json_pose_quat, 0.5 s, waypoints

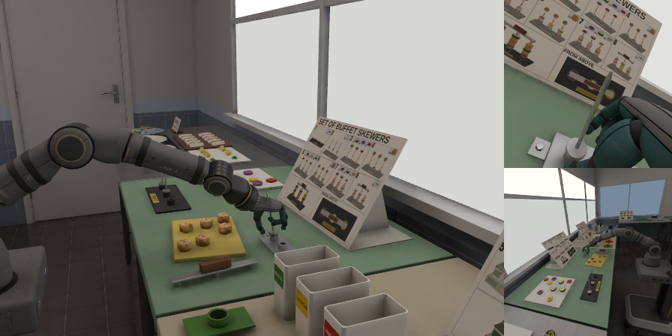R 725 -42 40, 23 25 -94, 95 -25 16, 26, tips 13 13 104, 13 65 105, 5 37 63. Base. Camera 322 -1019 473, 33 91 -25, 94 -34 -1
{"arm": {"position": [0.725, -0.042, 0.040], "rotation": [0.026, -0.772, -0.613, -0.167], "gripper": 0.026, "thumb": [0.013, 0.013, 0.104], "index": [0.013, 0.065, 0.105], "middle": [0.005, 0.037, 0.063]}, "base": [0.000, 0.000, 0.000]}

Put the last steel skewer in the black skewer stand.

{"arm": {"position": [0.727, -0.040, 0.033], "gripper": 0.013, "thumb": [0.013, 0.020, 0.104], "index": [0.013, 0.055, 0.105], "middle": [0.004, 0.037, 0.062]}}
